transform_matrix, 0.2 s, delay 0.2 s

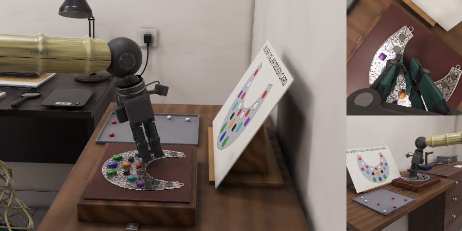R 847 -336 923, 22 13 -97, 50 -87 0, 18. Base. Camera 1123 -1292 1380, -21 91 -35, 97 23 1
matrix: 0.837 0.502 0.218 0.847 0.485 -0.865 0.128 -0.336 0.253 -0.001 -0.967 0.923; gripper: 0.018
base: 0.000 0.000 0.000

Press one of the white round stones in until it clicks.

matrix: 0.837 0.502 0.218 0.851 0.485 -0.865 0.128 -0.334 0.253 -0.001 -0.968 0.931
